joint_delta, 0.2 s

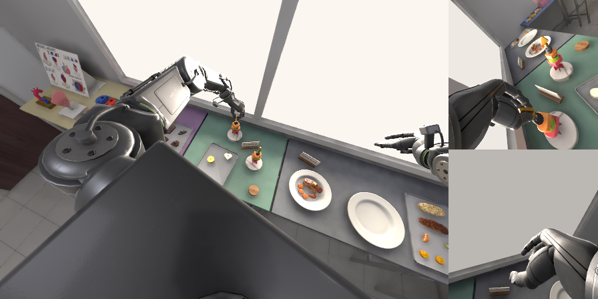R joints 47 53 -47 109 41 -62 85, 592 -202 420, 24 51 -82, 91 -43 0, 21, tips 13 16 104, 13 63 105, 5 37 63, -9 34 55, -18 32 50. L joints 75 31 -143 36 8 52 67, 573 309 179, 0 -1 -100, -33 95 -1, 1, tips 14 -32 104, 21 -45 105, 6 -46 105, -8 -35 47, -18 -35 42. Torso joints 917. Base. Head 37 62. Camera 105 38 819, 38 29 -88, 60 -80 0

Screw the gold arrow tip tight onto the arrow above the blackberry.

R501499500499500500499499t500500500i500500500m500500500r500500500l500500500 L491494501483501506501499t502471484i495513494m498515491r500500500l500500500
